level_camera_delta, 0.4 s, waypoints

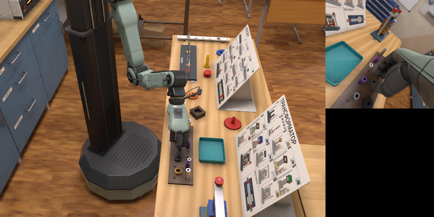R 93 985 912, 0 100 0, 3 0 -100, 23, tips 20 35 149, 31 77 150, 8 77 149, -14 49 79. Base. Camera 1053, 1 66 75, 100 -2 0

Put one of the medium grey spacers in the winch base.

R501523499500500500499t500501500i500500500m500500500r500500500
